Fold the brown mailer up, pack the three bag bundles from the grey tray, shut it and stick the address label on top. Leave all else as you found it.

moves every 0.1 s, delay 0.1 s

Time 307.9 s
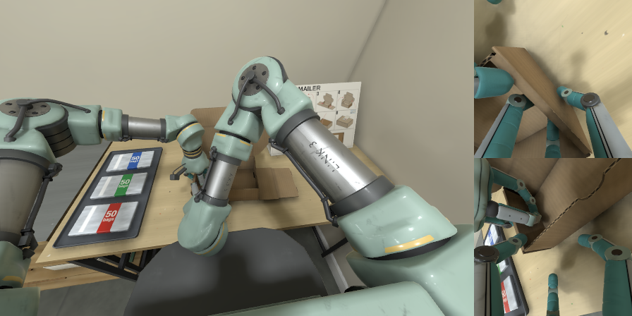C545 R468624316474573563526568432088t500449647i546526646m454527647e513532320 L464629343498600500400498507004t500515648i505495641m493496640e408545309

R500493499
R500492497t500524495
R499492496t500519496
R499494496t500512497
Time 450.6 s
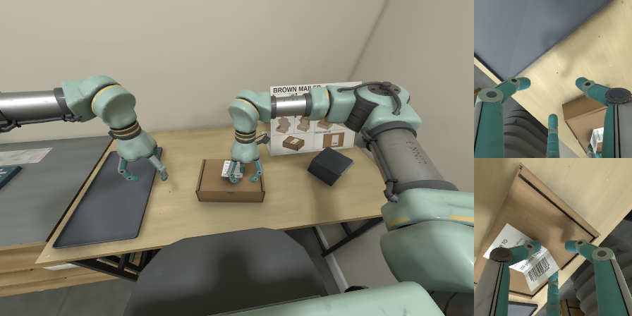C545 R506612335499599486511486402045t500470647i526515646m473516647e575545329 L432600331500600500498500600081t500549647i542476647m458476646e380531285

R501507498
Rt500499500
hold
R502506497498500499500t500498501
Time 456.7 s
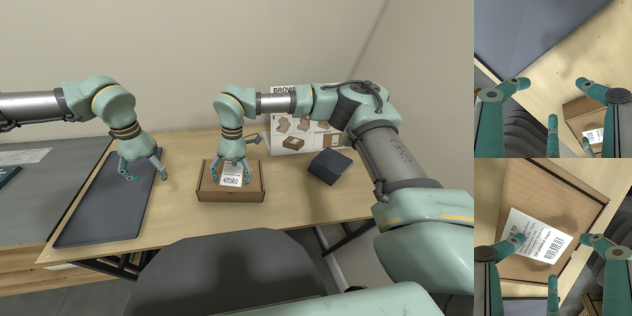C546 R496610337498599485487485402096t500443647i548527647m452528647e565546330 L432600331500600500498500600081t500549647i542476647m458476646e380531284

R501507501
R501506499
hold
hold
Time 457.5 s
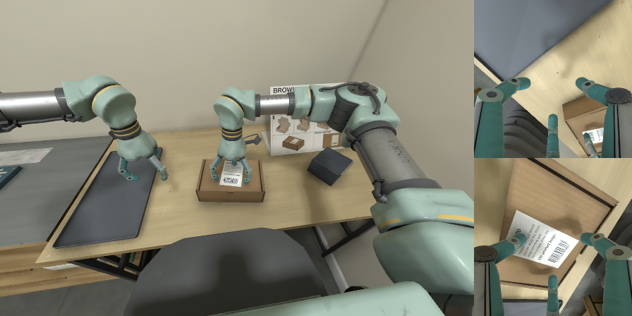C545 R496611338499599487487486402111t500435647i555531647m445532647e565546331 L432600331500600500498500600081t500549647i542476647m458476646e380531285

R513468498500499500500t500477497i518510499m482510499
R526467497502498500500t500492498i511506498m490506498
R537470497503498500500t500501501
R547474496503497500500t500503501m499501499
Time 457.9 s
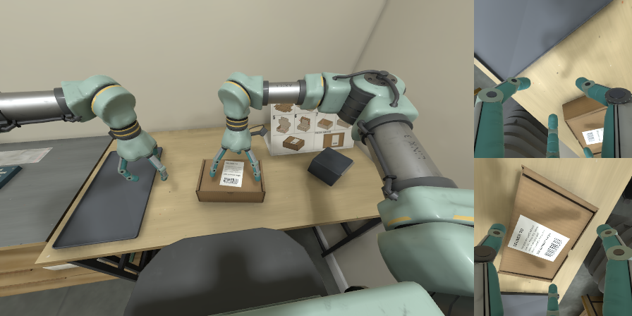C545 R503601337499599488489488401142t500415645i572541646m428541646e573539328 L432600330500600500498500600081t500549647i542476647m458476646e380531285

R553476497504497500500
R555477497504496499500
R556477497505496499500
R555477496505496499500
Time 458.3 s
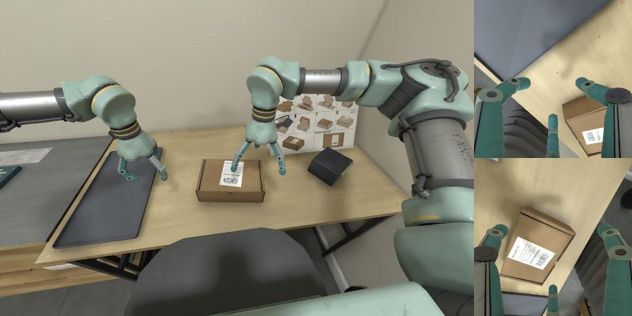C545 R524592336499600494494494400142t500417645i573542645m428542646e589533321 L432600331500600500498500600081t500549647i542476647m458476646e379531284

R556476496505496500500
R556477496504497499500
R552478496504497499500
R536485497
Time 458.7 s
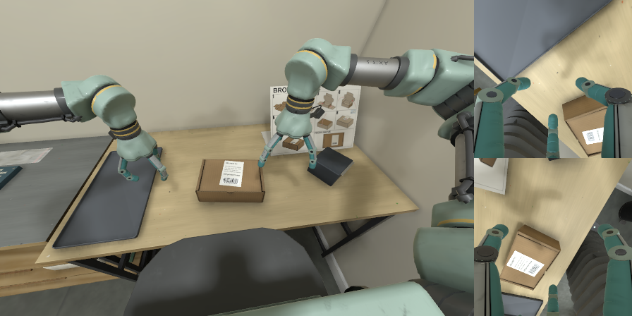C545 R542584336500600499498499400142t500417645i573542645m428542646e606529310 L432600331500600500498500600081t500549647i542476647m458476646e379531285

R518492498
hold
hold
hold
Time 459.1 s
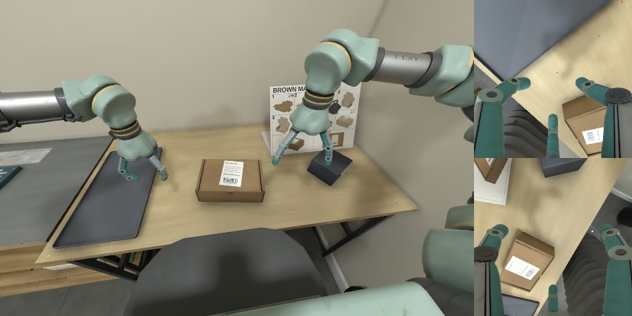C545 R545583336500600500498500400142t500417645i573542645m428542646e609528307 L432600331500600500498500600081t500549647i542476647m458476646e379531285

hold
hold
R500498498
R499498499
R499498499
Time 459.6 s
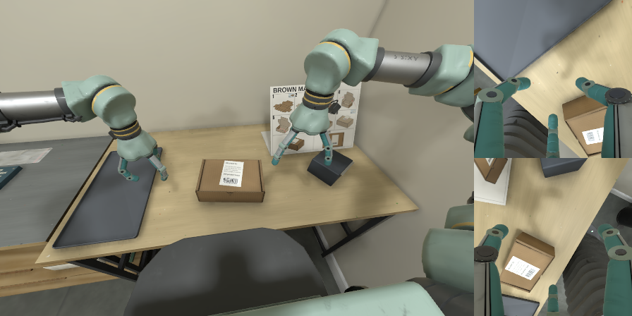C545 R545583335500600500498500400142t500417645i573542645m428542646e609528307 L432600331500600500498500600081t500549647i542476647m458476646e379531285

hold
hold
hold
hold
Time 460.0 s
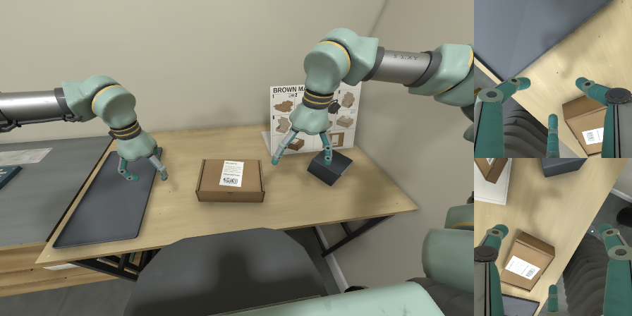C545 R545583335500600500498500400142t500417645i573542645m428542646e609528307 L432600331500600500498500600081t500549647i542476647m458476646e379531285

hold
hold
hold
hold
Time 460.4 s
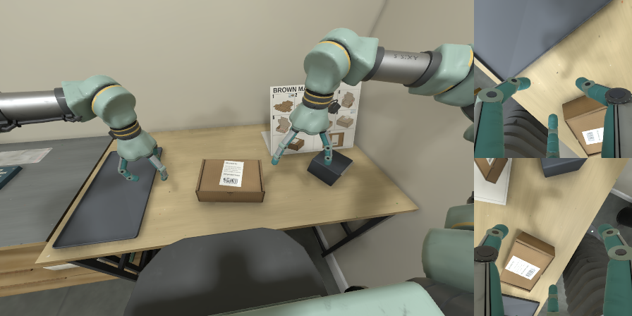C545 R545583335500600500498500400142t500417645i573542645m428542646e609528307 L432600331500600500498500600081t500549647i542476647m458476646e379531285

hold
hold
hold
hold
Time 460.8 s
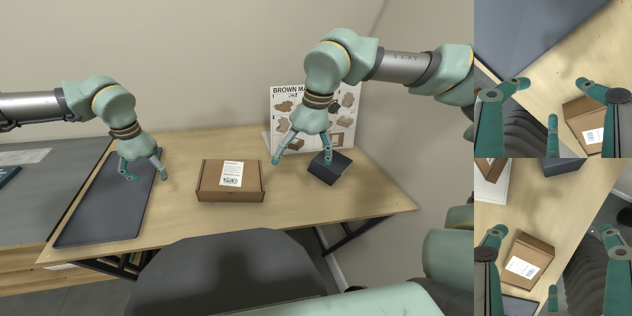C545 R545583335500600500498500400142t500417645i573542645m428542646e609528307 L432600331500600500498500600081t500549647i542476647m458476646e379531285

done
